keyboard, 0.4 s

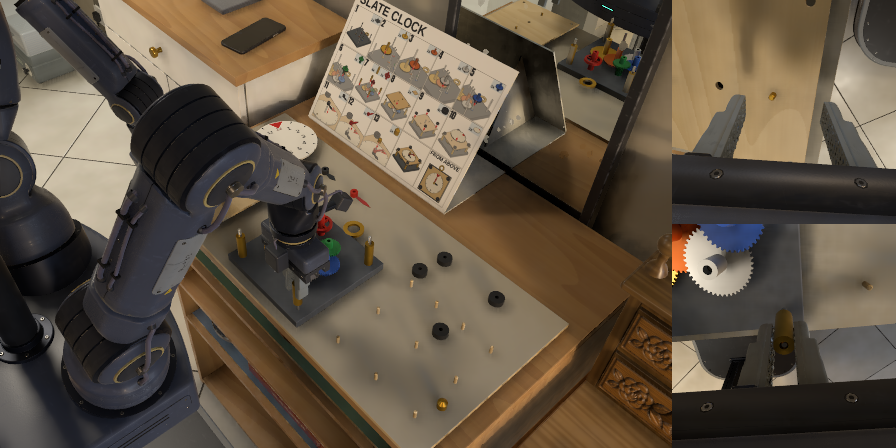R -56 829 672, 0 100 -1, 65 0 -76, 15. L -283 847 936, 17 97 14, -75 22 -63, 61. Base. Camera 914, 1 71 70, 100 -1 0

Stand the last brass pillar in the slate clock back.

R> f16 z11
